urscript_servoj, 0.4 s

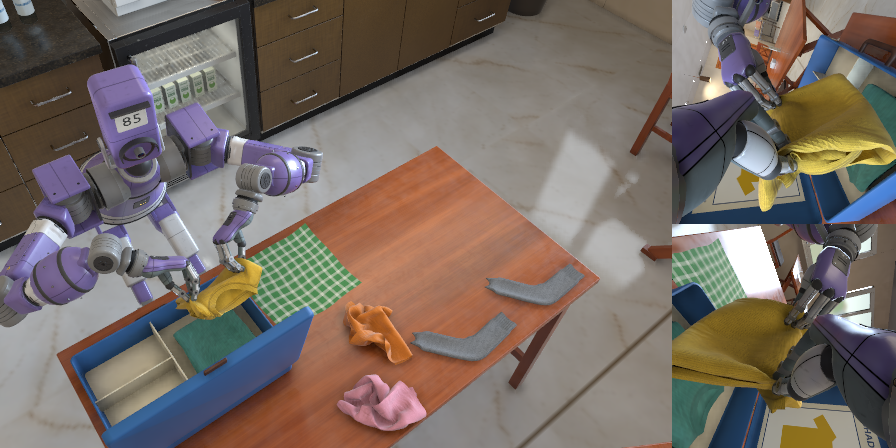R joints 121 53 -57 121 88 -60 -31, 526 -72 251, 62 12 -78, 0 99 15, 0, tips 14 38 125, 20 51 126, 5 50 127, -13 48 122. L joints 114 49 -48 122 84 -66 -29, 519 62 252, 62 -12 -78, 1 99 -15, 3, tips 15 -35 125, 21 -55 127, 4 -53 126, -13 -48 122. Torso joints 261. Base. Camera 1351 -312 1486, -50 41 -77, 60 80 3
servoj([2.1066, 0.9310, -0.9907, 2.1076, 1.5365, -1.0476, -0.5383]) # right
rq_move(255) # right
set_thumb([0.014, 0.038, 0.125]) # right
set_index([0.020, 0.051, 0.126]) # right
set_middle([0.005, 0.050, 0.127]) # right
set_ring([-0.013, 0.048, 0.122]) # right
servoj([1.9905, 0.8564, -0.8368, 2.1329, 1.4678, -1.1528, -0.5074]) # left
rq_move(246) # left
set_thumb([0.015, -0.035, 0.125]) # left
set_index([0.021, -0.055, 0.127]) # left
set_middle([0.004, -0.053, 0.126]) # left
set_ring([-0.013, -0.048, 0.122]) # left
set_torso([0.261])
set_base([0.000, 0.000, 0.0000])

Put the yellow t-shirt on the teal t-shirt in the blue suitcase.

servoj([2.1077, 0.9293, -0.9914, 2.1075, 1.5350, -1.0489, -0.5366]) # right
set_thumb([0.017, 0.057, 0.119]) # right
set_index([0.020, 0.040, 0.122]) # right
set_middle([0.005, 0.044, 0.123]) # right
set_ring([-0.013, 0.047, 0.122]) # right
servoj([1.9896, 0.8584, -0.8357, 2.1332, 1.4691, -1.1521, -0.5085]) # left
rq_move(255) # left
set_thumb([0.017, -0.053, 0.119]) # left
set_index([0.020, -0.043, 0.122]) # left
set_middle([0.004, -0.046, 0.123]) # left
set_ring([-0.013, -0.047, 0.122]) # left
set_base([-0.002, -0.025, 0.0001])
